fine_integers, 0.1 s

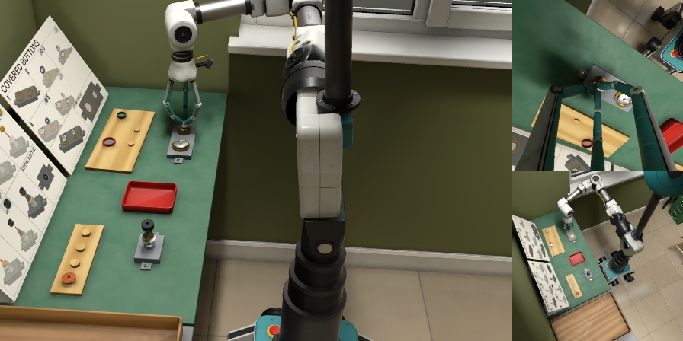R 392 -454 55, 0 0 -100, -1 100 0, 3, tips 0 -7 199, 8 4 200, -7 4 199. Base. Camera 152 1111 1120, 1 -78 -62, -100 -5 4
39170,-45350,5473,130,-31383,-61,312,0,-708,19939,765,367,19960,-729,399,19944,0,0,0

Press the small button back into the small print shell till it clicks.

39157,-45097,5128,130,-31485,12,0,0,-261,19761,46,31,19711,48,85,19654,5,-4,-2
